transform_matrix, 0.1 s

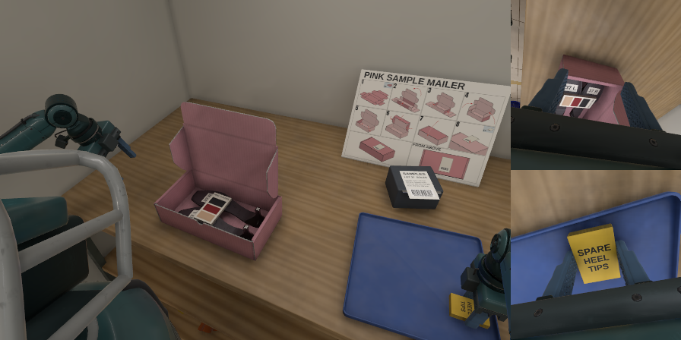R 488 -526 18, -1 0 -100, -100 -6 1, 49. L 425 348 185, 31 -18 -93, 94 20 27, 70. Base. Camera 22 -297 695, 66 38 -64, 45 -89 -6
right matrix: 0.058 -0.998 -0.011 0.488 -0.998 -0.058 0.000 -0.526 -0.001 0.011 -1.000 0.018; gripper: 0.049
left matrix: -0.143 0.941 0.307 0.425 0.962 0.205 -0.180 0.348 -0.232 0.270 -0.934 0.185; gripper: 0.070
base: 0.000 0.000 0.000

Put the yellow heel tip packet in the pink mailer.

right matrix: 0.058 -0.998 -0.011 0.488 -0.998 -0.058 0.000 -0.526 -0.001 0.011 -1.000 0.024; gripper: 0.044
left matrix: -0.143 0.941 0.307 0.425 0.962 0.205 -0.180 0.349 -0.232 0.270 -0.934 0.185
